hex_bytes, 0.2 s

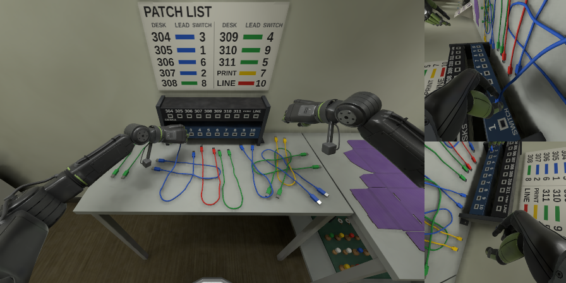R 303 339 485, 33 71 62, -88 0 47, 15, tips 15 25 125, 15 67 126, 6 43 74, -10 40 66, -22 39 60. L -140 467 545, 2 65 76, -100 1 2, 2, tips 15 -34 125, 16 -58 126, 7 -44 74, -10 -40 66, -22 -39 60. Base. Head 0 42. Camera 1350, 0 67 75, 100 0 0

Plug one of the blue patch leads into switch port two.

800800800800800800D84800800800800800800800800800800800800800800800800800800800800800FFF82F6B675584792A74E8018007D88018017E08098067DF800800800800800
